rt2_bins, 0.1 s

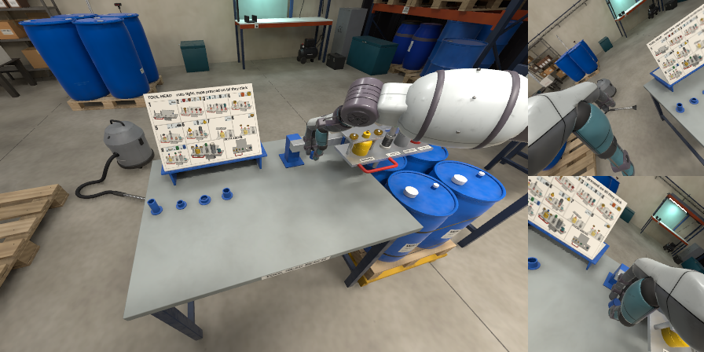R 710 -323 231, 0 1 -100, 100 3 0, 10, tips 22 42 153, 33 73 154, 9 71 154. L 635 544 434, 1 0 -100, -100 -1 -1, 119, tips 21 14 152, 30 -130 154, 6 -130 154. Base. Head -14 44. Camera 218 -20 647, 70 -18 -69, -24 -97 0

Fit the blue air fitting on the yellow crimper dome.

0 131 112 138 128 128 128 255 128 128 128 128 128 128 128 127 127 128 128 128 128 128 128 0 128 128 128 128 128 128 128 128 128 128 128 128 128 128
